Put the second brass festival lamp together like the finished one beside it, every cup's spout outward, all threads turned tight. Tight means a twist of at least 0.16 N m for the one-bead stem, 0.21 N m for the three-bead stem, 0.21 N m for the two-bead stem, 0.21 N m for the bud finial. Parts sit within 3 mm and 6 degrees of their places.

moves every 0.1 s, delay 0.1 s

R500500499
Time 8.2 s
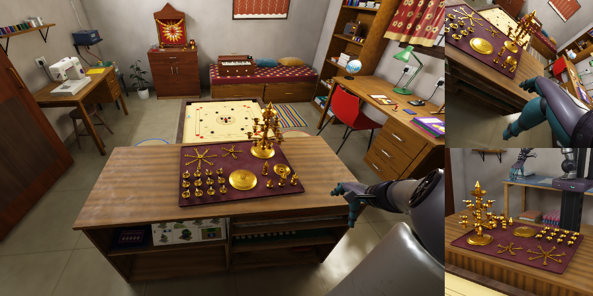C539 R600638343500600500500500600096t515488623i521606624m504606625r487607622l472604602e553532267 E500539

R500498499
R500492499e500493500
R500484499e500485500
R500476499e500477500
R500470499e498473499
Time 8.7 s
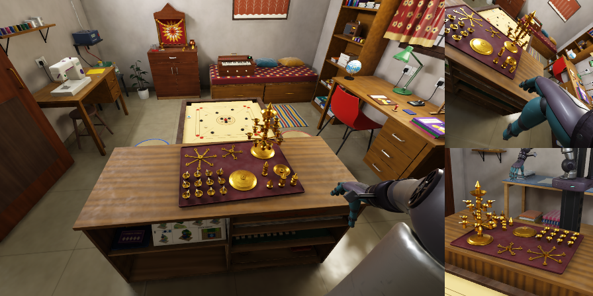C539 R600637343500600500500500600096t515488623i521606624m504606625r487607622l472604602e553532267 E500539

R500467500e497472498
R500469500e498473499
R500472500e499474499
R500475499e500475500
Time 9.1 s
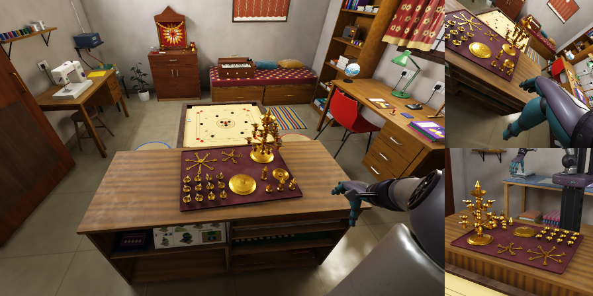C539 R600636343500600500500500600096t515488623i521606624m504606625r487607622l472604602e552532266 E500539

R500475499e500475500
R500475499e500474500
R499474499e500474500
R500474499e500474500
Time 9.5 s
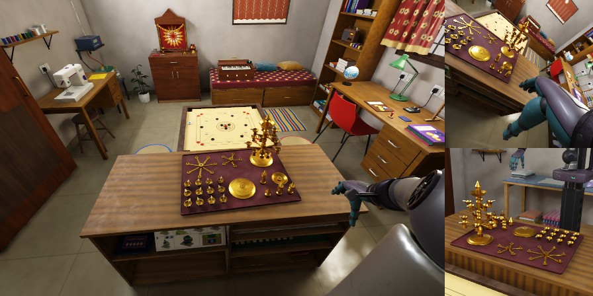C539 R600636343500600500500500600096t515488623i521606624m504606625r487607622l472604602e552532266 E500539

R500474499e500474500
R500474499e501474500
R500477499e502474502
R500483499e504478503
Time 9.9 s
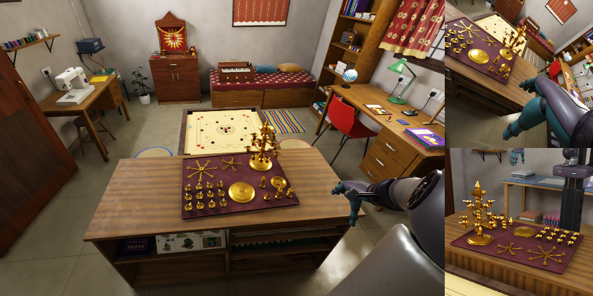C539 R600636343500600500500500600096t515488623i521606624m504606625r487607622l472604602e552532266 E500539

hold
hold
hold
hold
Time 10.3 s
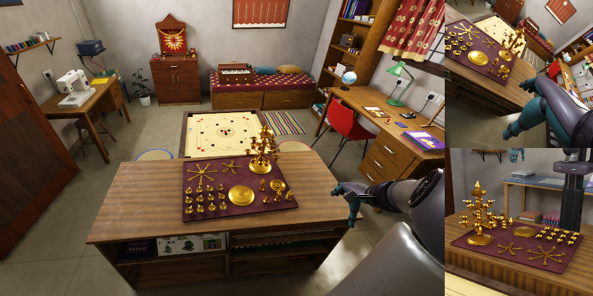C539 R600638343500600500500500600096t515488623i521606624m504606625r487607622l472604602e553532267 E500539

B501500500
B508501502
B520502506
R499500502 B533504510
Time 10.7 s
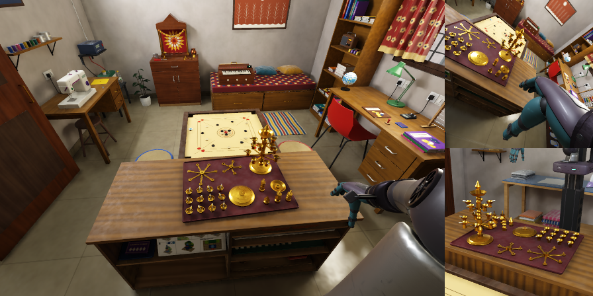C539 R600637343500600500500500600096t515488623i521606624m504606625r487607622l472604602e553532267 E500539

B544505513
B552506516
B559506518
B563507519
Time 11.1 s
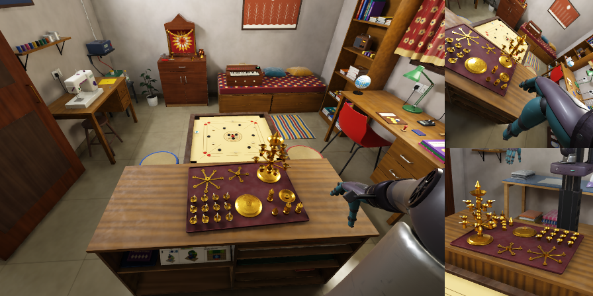C539 R600638343500600500500500600096t515488623i521606624m504606625r487607622l472604602e554532264 E500539

B564508519
B562508519
B559507518
B553506516
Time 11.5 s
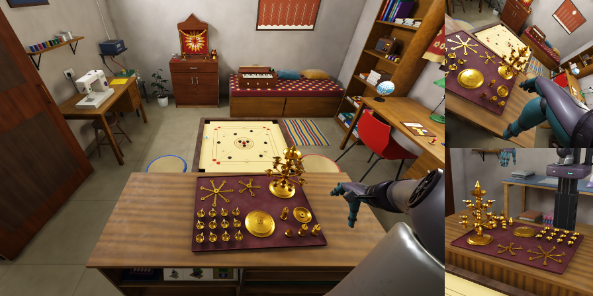C539 R600638343500600500500500600096t515488623i521606624m504606625r487607622l472604602e554532263 E500539

B545505513
B535503510
B523502507
B510501503
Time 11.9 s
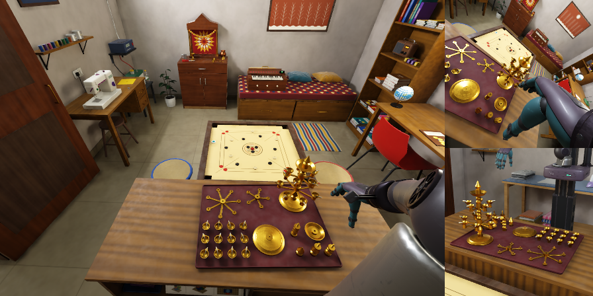C539 R600638342500600500500500600096t515488623i521606624m504606625r487607622l472604602e553532264 E500539

hold
hold
hold
hold
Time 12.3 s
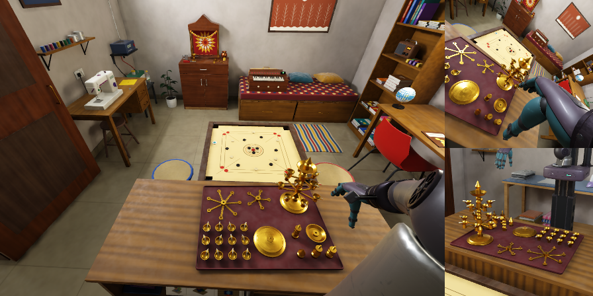C539 R600637343500600500500500600096t515488623i521606624m504606625r487607622l472604602e553532267 E500539

hold
hold
hold
E500501
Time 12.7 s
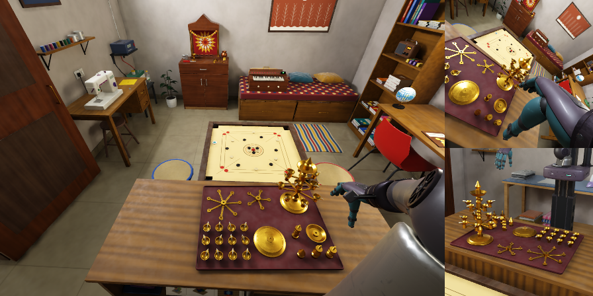C539 R600638343500600500500500600096t515488623i521606624m504606625r487607622l472604602e553532267 E500539

E495513
E487536
E479558
E478562
E484546
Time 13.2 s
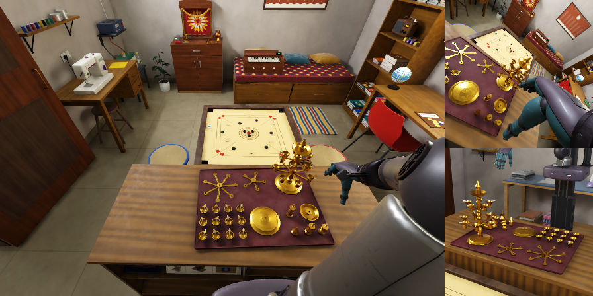C546 R595635349500600500496500600096t515488623i521606624m504606625r487607622l472604602e551529271 E498545

hold
hold
hold
hold
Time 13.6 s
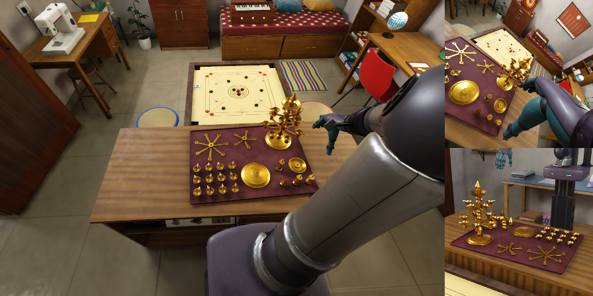C555 R588631356500600500491500600096t515488623i521606624m504606625r487607622l472604602e549526276 E494554

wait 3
Rr500499500
Ri501500500m501500500r500480501l501492504
Ri502500500m502500500r501448487l503463506
Ri502500500r502438457l507439486
Rr502460448l506448460
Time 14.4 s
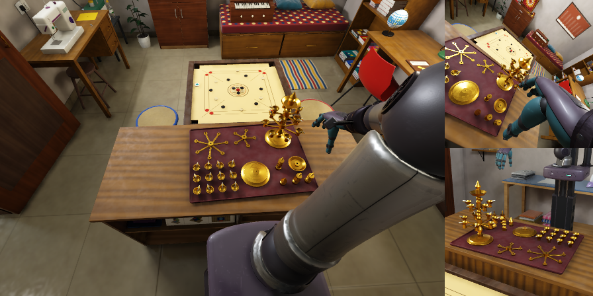C555 R588631357500600500490500600096t515488623i522605624m505606625r488580621l473590608e549526276 E494554

Rr502488462l504475456
Rr501499488l500497472
Rr500500498l500500492
Rr500500498l501500498
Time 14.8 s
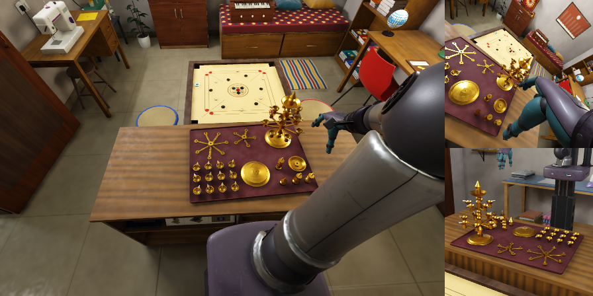C555 R588631357500600500490500600096t515488623i523606624m506606625r490540569l479538564e549526276 E494554

R501503500r500500498l501500498
R503510501499502500500r500500498
R506520502498504499500r500500498
R508532503497506498500e522507513
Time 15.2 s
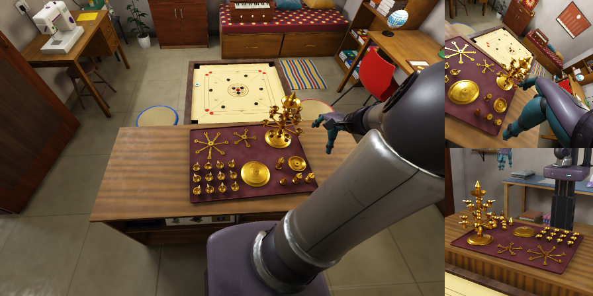C555 R588633357500600499492501600096t515488623i523606624m506606625r490540567l479539560e550526277 E494554

R510543503496508498500e532511516
R510552503496509498500e541516518
R510557503496511498500e548520520
R508560503497512498500e553525518
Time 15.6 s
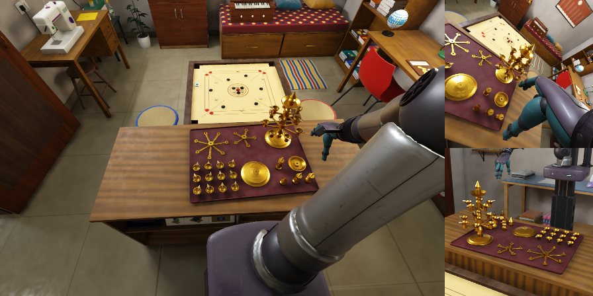C555 R592648358502600494501506600096t515488623i523606624m506606625r490540566l479539560e559529282 E494554

R505559502498513499500e557530514
R502556502500514499500
R499549503502515499500
R497542503503515499500
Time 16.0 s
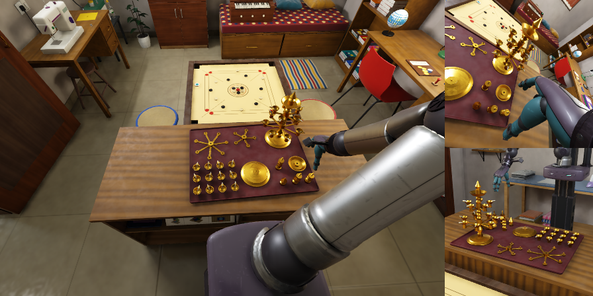C555 R593668359502600492516508598096t515488623i523606624m506606625r490540566l479539560e577539288 E494554

R496534503504514500500e553542494
R496526504505514500500e548541490
R497518504505513501500e541538488
R498512503505511500500e531531489
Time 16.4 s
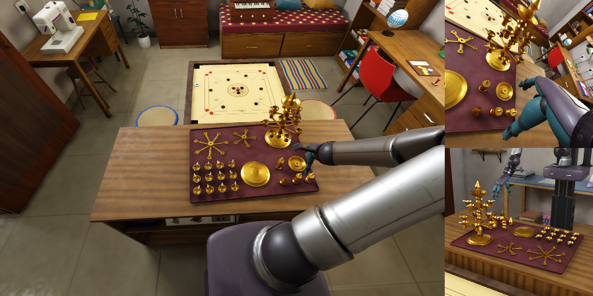C555 R592680361501600496532504595096t515488623i523606624m506606625r490540566l479539560e595552287 E494554

R499507502504508500500e522523491
R499504501503505500500e513515494
Re506507497
hold
